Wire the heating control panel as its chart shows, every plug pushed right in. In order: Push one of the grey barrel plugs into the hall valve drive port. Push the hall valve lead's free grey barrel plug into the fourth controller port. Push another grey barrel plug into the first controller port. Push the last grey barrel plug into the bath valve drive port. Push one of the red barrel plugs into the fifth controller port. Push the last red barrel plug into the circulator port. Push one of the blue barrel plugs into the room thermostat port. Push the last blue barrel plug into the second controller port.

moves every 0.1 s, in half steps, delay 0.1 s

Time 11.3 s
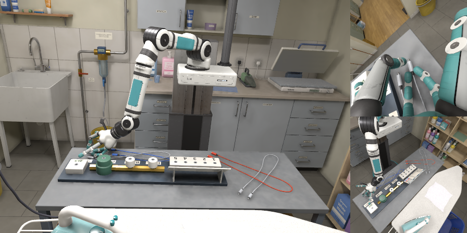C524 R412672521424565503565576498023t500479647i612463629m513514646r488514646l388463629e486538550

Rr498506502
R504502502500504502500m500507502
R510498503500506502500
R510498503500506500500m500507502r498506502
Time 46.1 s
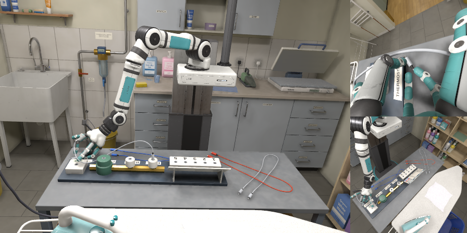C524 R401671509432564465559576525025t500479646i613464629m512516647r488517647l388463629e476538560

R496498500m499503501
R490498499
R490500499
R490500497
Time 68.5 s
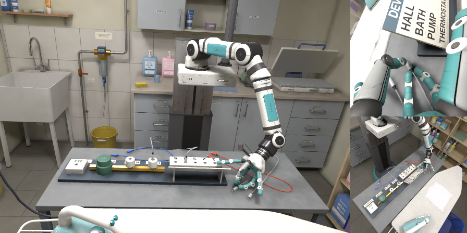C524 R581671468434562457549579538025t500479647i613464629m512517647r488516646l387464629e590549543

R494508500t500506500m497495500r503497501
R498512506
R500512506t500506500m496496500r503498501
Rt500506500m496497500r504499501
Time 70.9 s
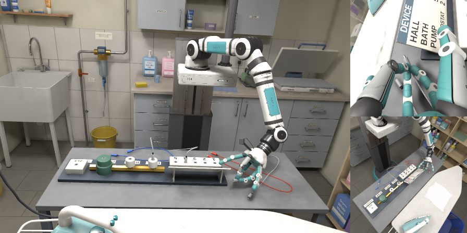C524 R581663467434562457549579538001t500494643i591470644m508506645r492506645l410471645e589542544

Ri505498497r503501500l493498496
Rt500501499i508497495m496499498r504499498l490497495
Rt500498502i517494489m498501501r502502501l483494489
Ri516495489r502502501l484495489
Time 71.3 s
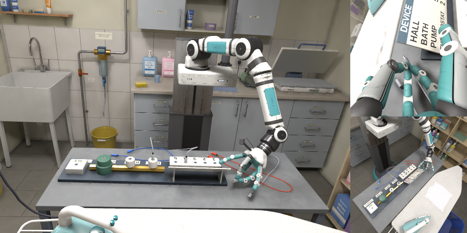C524 R581663467434562457549579538003t500492645i596469641m508507646r492507646l403469641e589542544

Rt500497502i513496490m497502501l488496491
Ri507498494r503501500l493497493
Rm497500499
Rm497500499r503500499
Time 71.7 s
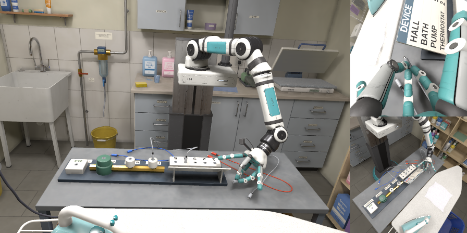C524 R581663467434562457549579538007t500490647i612464630m508510648r492510648l390464631e589542544

Rm496499499l496499496
R498496502r504499498l496499496
R502484504m496499498
R506470504r504498498
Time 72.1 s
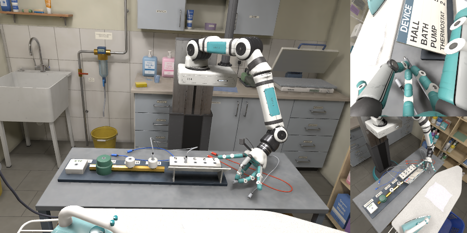C524 R581663467434562457549579538007t500489647i613463629m507510648r492510648l390464632e590541544

R508458507499502492500m495498498r505498498
R505452508497506482500m495498498
R501452508498510474500m495498497r505498497
R499460508498514470500
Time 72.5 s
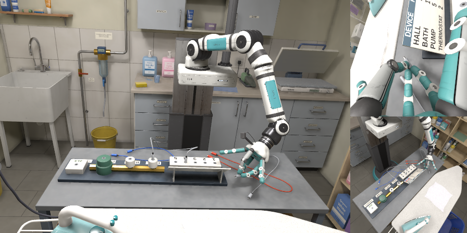C524 R583654469438567458557574535007t500489647i613463629m507509648r492509648l391464632e587529546

R498466506498516468500m494499497r506498497
R496470506498516468500
R495470508496516470500
R495472508496518470500
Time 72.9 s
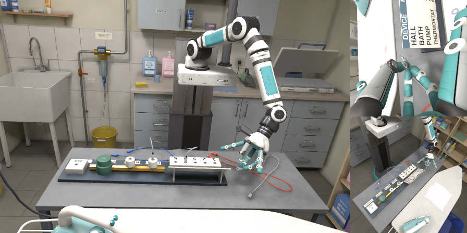C524 R583648470451579463576559526006t500489647i613463629m507508647r493509647l391464632e581517548

R493474508496518470500m493499498r507498498
R491476509496518470500
R491478509496518470500r507498497
R491478509496520470500
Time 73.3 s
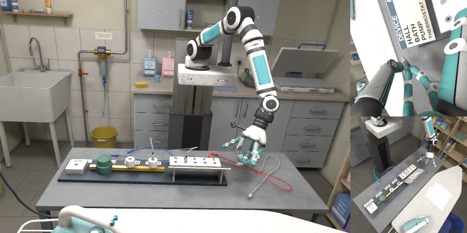C524 R583643471466588466591540513006t500489647i613463629m507508647r493508647l391464632e574508551

R491478511496520472500m492499497
R489480513496520472500r507498497
R489482513496520472500
R487484511494520472500r508498497
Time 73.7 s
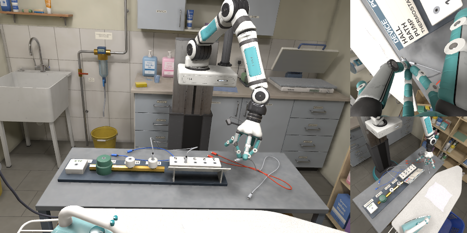C524 R582639473481592467598520497005t500489647i613463629m507508647r493508647l391464632e568501554

R487484513494522473500r508498496
R487484515494522473500m492499497
R487486515494522473500
R485488515496522474500m491499496
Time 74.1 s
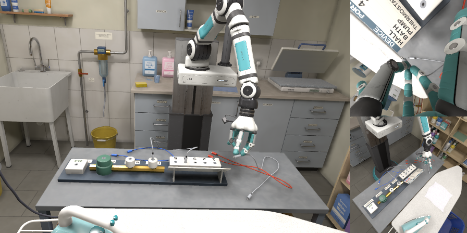C524 R580636476494593465598499481006t500489647i613463629m507508647r493509647l391464632e562495557

R485490515496524474500r509498496
R485492517494524475500m491500496
R487492519494524475500
R487494519494524475500
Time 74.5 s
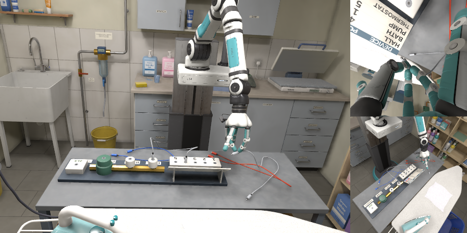C524 R577634479505592461591479464006t500489647i613463629m507508647r493509647l391464632e557492559

R485496519492524475500m490500497
R485496519492526477500r510497496
R485498519494526477500
R485498519494526477500
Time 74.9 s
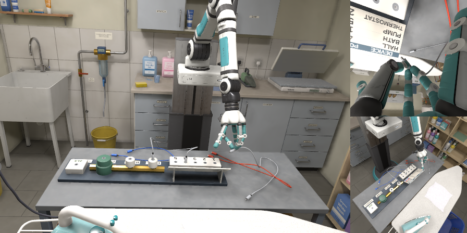C524 R575633482513588454577462449006t500489647i613463629m507509647r493509647l391464632e554490561

R484500521491526479500m489499496
R484502521491526479500r510497495
R482504521491528479500
R482504521491528481500
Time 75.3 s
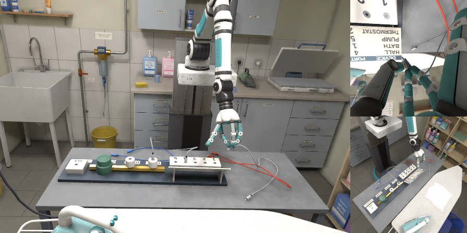C524 R572634486517582446558447438006t500489647i613463629m507509647r493509647l391464632e552489561

R482506523491528483500m488499496r510497495
R484508523489528483500
R484510523487528483500
R482514525487530485500m488499495
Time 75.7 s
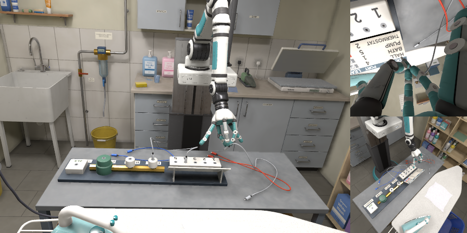C524 R568635490515576436536436432006t500489647i613463629m507508647r493509647l391464632e553491559

R482518527487530487500
R482522525487530489500r511496494
R482528525485530491500
R480536527482530493500
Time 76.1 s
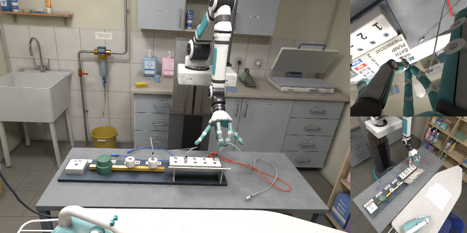C524 R564640495506568427514427433005t500489647i613463629m507508647r493509647l391464632e558498553

R482544525482526497500
R485548519484520501500t500501500m487500495r512496494
R489540511490512501500
R493528508498506502500
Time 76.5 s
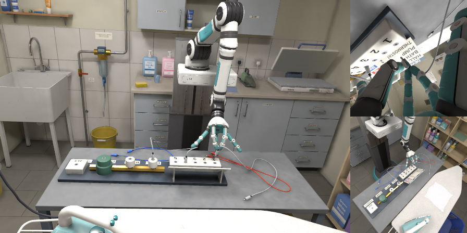C524 R561650499493559419501419441005t500490647i613463629m507508647r493509647l391464632e567512545

R496514504
hold
Rr513496494
R498498502t500499500
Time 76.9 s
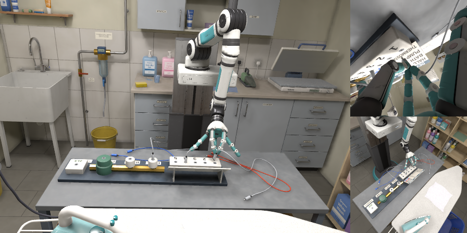C524 R560652499492559419501419441005t500490647i613463629m507508647r493509647l391464632e567514544

hold
hold
Rm486499494r513496493
R498500500500498496500
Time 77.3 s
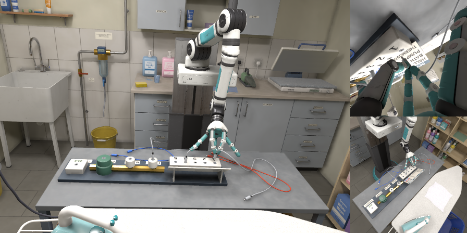C524 R560652499492559419501419441005t500489647i613463629m507509647r493509647l391464632e567514544

R501510492503494490500
R501516488503494486500
R498512494501496490500
R498506500500498496500r514496493
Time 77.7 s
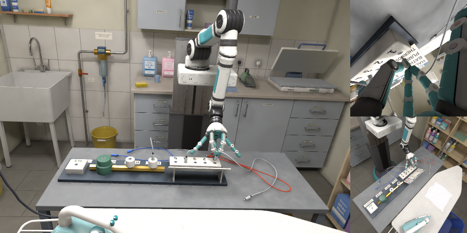C524 R561655497498560420497420440005t500489647i613463629m507508647r493509647l391464632e563516541

hold
Rm485499494
hold
hold
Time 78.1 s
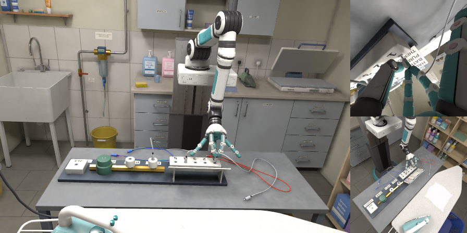C524 R561656497499560420497420440005t500489647i613463629m507508647r493509647l391464632e563516541

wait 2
Rr515496493
hold
R498500502m484499494
R496502502t500501499
R496504502m484499493r515496492
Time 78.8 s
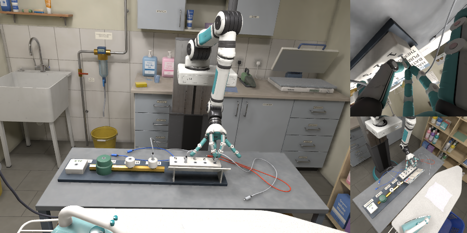C524 R561656497499560420497420440006t500489647i613463629m507509647r493509647l391464632e563517541

R498504502
R498502504506500500500t500500501
R497500508514500499500
R495498510524500500500r516496492
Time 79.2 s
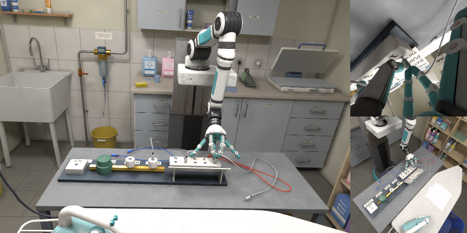C524 R561657497499563422497422437005t500490646i613463629m507509647r493509647l391464632e562515542

R495496512534500500500r516495492
R497498514534500500500
R497500512530500502500m483496492r516493491
R497502508520500501500m483495491r517492490
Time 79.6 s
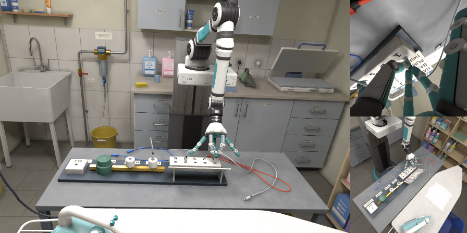C524 R560657500499578438498438422008t500490647i613463629m507512648r493511648l391464632e559505547

Rm483494491
Rr517491489
Rm483493491r517490489
Rm483492490
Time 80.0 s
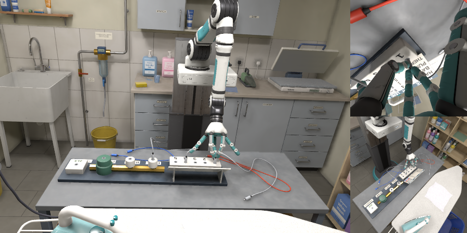C524 R560657500498582442498442418008t500490647i613463629m507511648r493511648l391464632e558505547

Rr518490488
Rm483492490r518490488
Rr518489488
Rm482492490
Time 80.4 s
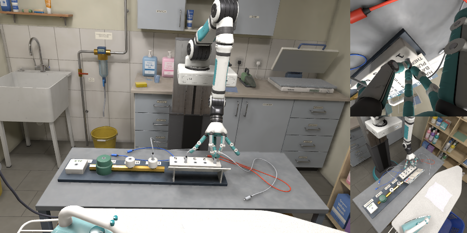C524 R560657500498582442498442418007t500490647i613463629m507510647r492510648l391464632e558505547

Rm482491489r519489487
hold
R498502506
R497504508
R497508508r520490487
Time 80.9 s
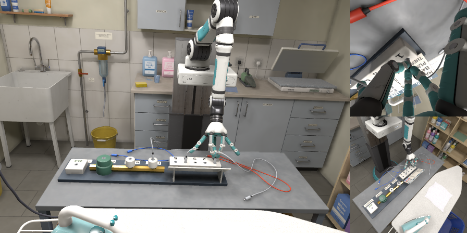C524 R560657500499582442498442418006t500490647i613463629m507509647r492509647l391464632e558505547

R497512508r520489486
R497514508m482491488
R499518510
R499520510m481490487r521489485
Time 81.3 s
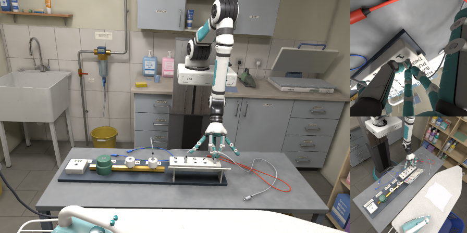C524 R560658500498581441498441419007t500490647i613463629m507511648r492510647l391464632e559506547

Rm481489487
R497516508m481487486r521487484
R498512506m480486486r521486484
R498508506m480485486r522485484
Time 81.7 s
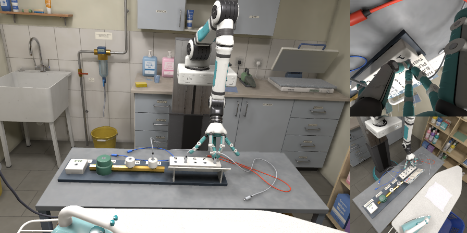C524 R560658501498581441498441419009t500490647i613463629m507512648r492511648l391464632e559506546

Rm480485485
Rr522485483
Rm480485484r522485483
Rm480484484r523485483
R498508506t500497500m481486484r521487483
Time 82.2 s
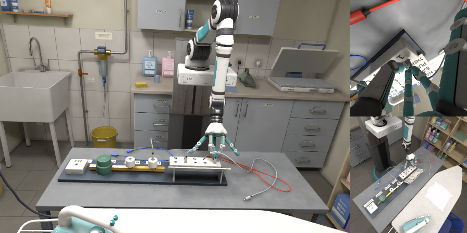C524 R560658500498581441498441419008t500490647i613463629m507511648r492510647l391464632e559506547

R498504506t500493500m484490485r519490484
R498500506t500490500m486494486r516495485
R499498508t500489500m489500487r513500487
R499494508t500489500m492505489r510506489
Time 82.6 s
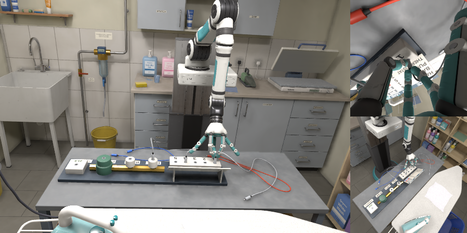C524 R560658501498582443498443418014t500480647i613463629m509510643r492509643l391464632e558505547

R497490508t500491500m494508492r508509492
R497486508m495509496r506510495
R499482512m496508499r503508498
R501476516m498507501r501507501
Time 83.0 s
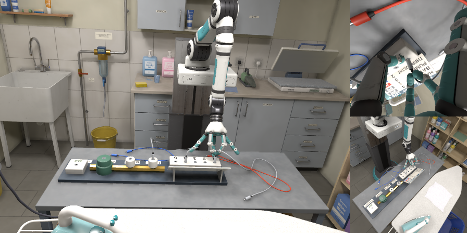C524 R560656502499582443498443418031t500472647i613463629m508519638r493520639l391464632e558503549

R498472522m498506502r501505502
R499474520m499505503r500504503
Rm500505504r498502503
Rm502504504r497501503
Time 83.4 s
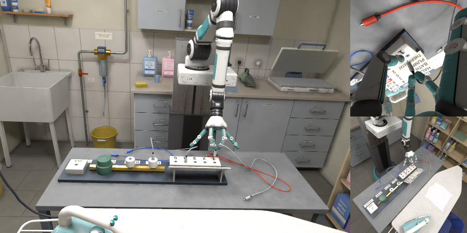C524 R561651506499582443498443418039t500472647i613463629m509526642r491526643l391464632e558499552

Rm506500504r495499503
Rm507497503r494498503
Rm506496502r495498502
Rr497498501
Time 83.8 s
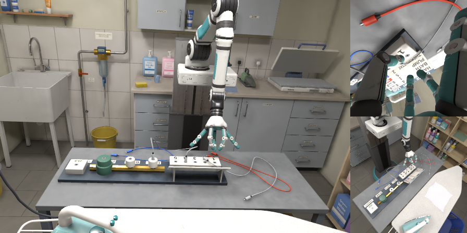C524 R561651506499582443498443418042t500471647i613463629m516525646r485525646l391464632e558499552

R496498504
Rr499499500
hold
hold
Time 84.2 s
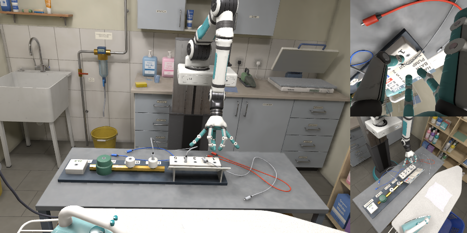C524 R560651506499582443498443418041t500471647i613463629m517524647r483524646l391464632e558499552

R500488504502498500500t500504500m498497500r501498500
R500478504506496498500t500506500m497495500r503496500
R500470502514492497500t500506500
R498466498524488498500t500504500m497495500r503496500
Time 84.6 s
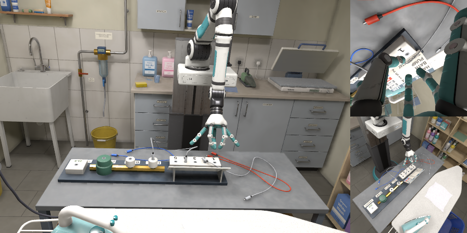C524 R561648506501585447500447415033t500477647i613463629m514520647r485521646l391464632e556494556

R494466494528484500500t500501500m499499500r501498500
R493470491530482502500t500505498i499500501m498497498r502498499l497499498
R491476487532482506500t500501500i500500499m499499500r501498500
R489482485530482506500l496499497
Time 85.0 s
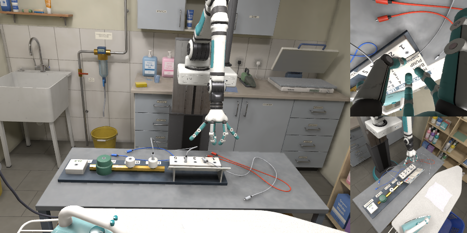C524 R560642505505595468512468406026t500480646i612464630m512517646r487518646l389464631e550488562

R489486485529482508500
R489490487529482510500t500499500i504499497l499500499
R487494487527482510500i504499496
R487498487527482510500l499500499
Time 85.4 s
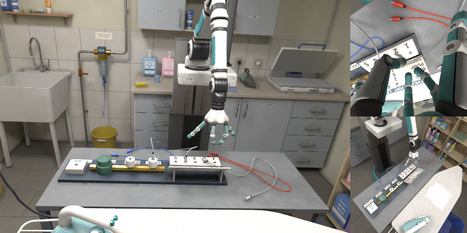C524 R558640502501599490527490404026t500479647i612464630m512517647r487517646l389464631e549490560

R489502487529482512500i501500499
R491504487529482514500l497499497
R491506489527482516500
R491508491525484516500
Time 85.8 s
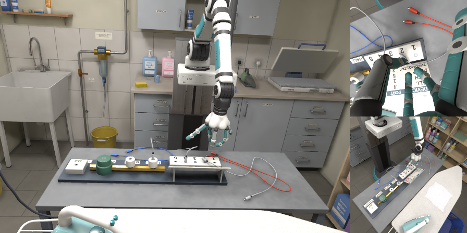C524 R555641499491599511540514409026t500479647i613464629m512517647r487517646l389464631e551497553

R491510491527484516500
R491512491527484516500
R493514491527486516500
R494514494527486518500
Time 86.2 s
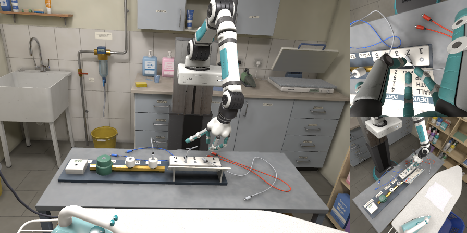C524 R553644497477593529547537420026t500479647i613464629m512517647r487517646l389464631e555508545

R494516496525486518500
R492518495525486518500
R492520497523488518500
R494520498519492515500
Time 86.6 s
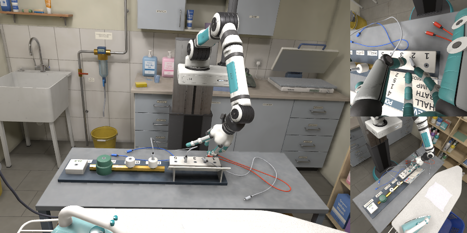C524 R552647496461582543548557434026t500479647i613464629m512517647r487517646l389464631e560522538

R496518500513494511500
R496516502
R496508502502500502500
hold
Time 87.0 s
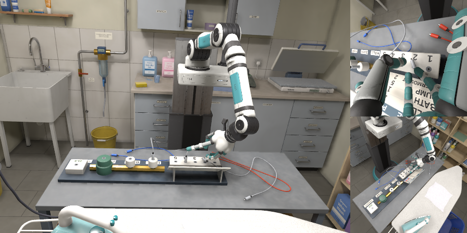C524 R551651496456576547546564439026t500479647i613464629m512517647r487517646l389464631e562529535

hold
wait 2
R498514498500504498500
R498528494502506496500
R498532496
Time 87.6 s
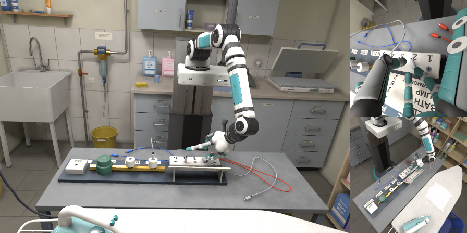C524 R551653495457577548545564438026t500479647i613464629m512517647r487517646l389464631e561533534

R498526500500502498500
R498518504
R496512506
R494506506
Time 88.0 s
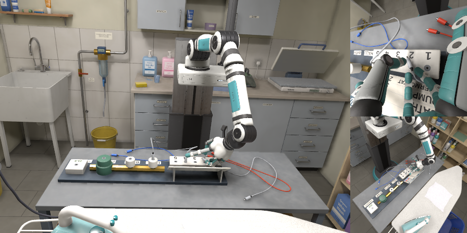C524 R551658495459577549545564438026t500479647i613464629m512517647r487517646l389464631e561536533

R493502508
R493500510
Rt500502500m499498500r501499500l499499499
R498502500t500505500m497495500r503496500
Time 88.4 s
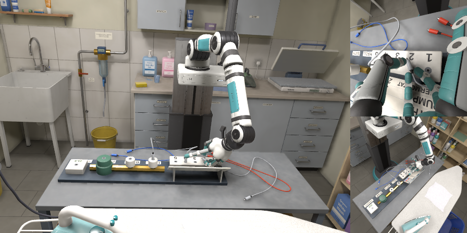C524 R550659496459577549545564438026t500479647i613464629m512517647r487517646l389464631e560536533

R502506496t500509500r505493500
R502506498t500505500m497495500r503496500l499500499
Rt500505500m496495500r503496500
R498498502t500501499m498499499r502499499
